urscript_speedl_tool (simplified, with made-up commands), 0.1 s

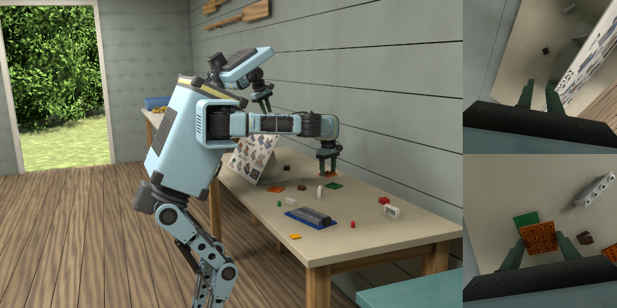R 431 540 1826, 1 100 1, -81 1 -58, 63. L 181 289 2174, 30 95 10, -80 30 -52, 24. Base. Camera 615, -1 23 97, 100 4 0

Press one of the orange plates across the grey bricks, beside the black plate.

right: speedl(in_tool([0.072, 0.095, 0.000, 0.00, 0.00, 0.00]), a=5)
right: rq_move(133)
left: speedl(in_tool([0.000, 0.000, 0.000, 0.00, 0.00, 0.00]), a=5)
left: rq_move(198)
set_base([0.000, 0.000, 0.00])
